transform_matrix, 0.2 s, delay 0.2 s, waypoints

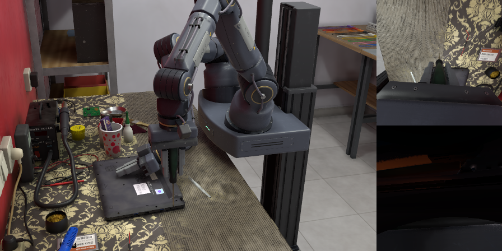R 503 207 37, 91 -7 -40, 7 100 0, 4. L 396 507 195, 0 0 -100, 100 1 0, 26. Base. Camera 588 1452 747, -22 -89 -41, -97 23 1
right matrix: -0.404 0.072 0.912 0.503 0.026 0.997 -0.067 0.207 -0.914 -0.004 -0.405 0.037; gripper: 0.004
left matrix: -0.012 1.000 -0.001 0.396 1.000 0.012 0.000 0.507 0.000 -0.001 -1.000 0.195; gripper: 0.026
base: 0.000 0.000 0.000

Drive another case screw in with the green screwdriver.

right matrix: -0.407 0.072 0.911 0.503 0.026 0.997 -0.067 0.206 -0.913 -0.003 -0.408 0.037; gripper: 0.006
left matrix: -0.004 1.000 0.000 0.396 1.000 0.004 -0.003 0.507 -0.003 0.000 -1.000 0.195; gripper: 0.000
base: -0.001 0.000 0.000
